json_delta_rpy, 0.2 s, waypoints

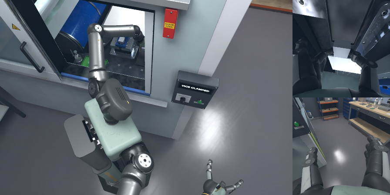R 400 -453 365, 89 27 -35, 32 -94 9, 126, tips 0 -75 145, 23 74 147, 0 74 147, -23 74 147. L 563 622 91, 35 23 -91, -72 68 -11, 33, tips 0 26 144, 23 -89 140, 0 -24 145, -23 -88 140. Base. Camera 22 -381 1349, 23 41 -88, 88 -48 0

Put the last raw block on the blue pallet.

{"right": {"position": {"x": 0.0, "y": -0.1, "z": -0.1}, "index": {"index_x": 0.0, "index_y": -0.1, "index_z": 0.0}, "middle": {"middle_x": 0.0, "middle_y": -0.1, "middle_z": 0.0}, "ring": {"ring_x": 0.0, "ring_y": -0.1, "ring_z": 0.0}}, "left": {"position": {"x": 1.5, "y": 18.2, "z": 50.1}, "grip": 0.14, "thumb": {"thumb_x": 0.0, "thumb_y": -33.0, "thumb_z": -15.0}, "index": {"index_x": 0.0, "index_y": 5.0, "index_z": 3.0}, "middle": {"middle_x": 0.0, "middle_y": 46.0, "middle_z": -27.0}, "ring": {"ring_x": 0.0, "ring_y": 6.0, "ring_z": 3.0}}, "base": {"forward": -0.1, "left": -0.1, "turn_left": 0.0}}
